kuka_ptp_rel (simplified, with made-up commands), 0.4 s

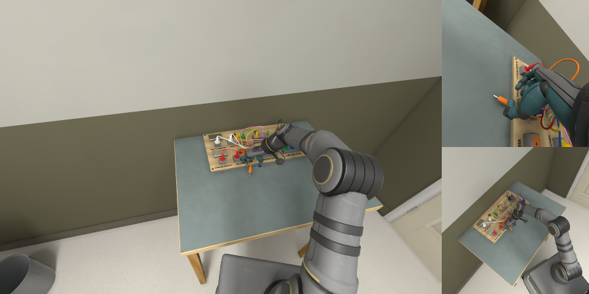R joints 11 40 16 86 33 55 -100, 522 114 46, -2 0 -100, 13 99 0, 14, tips 14 21 90, 14 59 91, 5 36 62. Torso joints 541. Base. Camera 20 171 655, 69 10 -71, 15 -99 0

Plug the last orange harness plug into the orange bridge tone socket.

PTP_REL {A1 -3.16, A2 12.47, A3 -2.28, A4 -19.28, A5 -3.72, A6 18.52, A7 10.56}
GRIP(2.7)
SET_thumb({thumb_x 0.5, thumb_y 3.6, thumb_z -1.5})
SET_index({index_x 1.0, index_y -5.2, index_z -1.4})
SET_middle({middle_x 0.1, middle_y -0.4, middle_z -1.3})
